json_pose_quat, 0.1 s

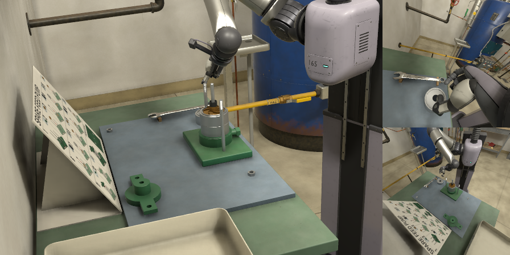R 336 -254 153, 30 -36 -88, -77 -64 0, 19, tips 13 13 91, 15 52 92, 5 37 63, -8 33 56. Base. Camera 1228 890 658, -53 -74 -41, -79 61 -8
{"arm": {"position": [0.336, -0.254, 0.153], "rotation": [0.104, 0.878, -0.414, 0.218], "gripper": 0.019, "thumb": [0.013, 0.013, 0.091], "index": [0.015, 0.052, 0.092], "middle": [0.005, 0.037, 0.063], "ring": [-0.008, 0.033, 0.056]}, "base": [0.000, 0.000, 0.000]}

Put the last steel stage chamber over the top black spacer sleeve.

{"arm": {"gripper": 0.017, "index": [0.015, 0.047, 0.092], "ring": [-0.008, 0.034, 0.056]}}
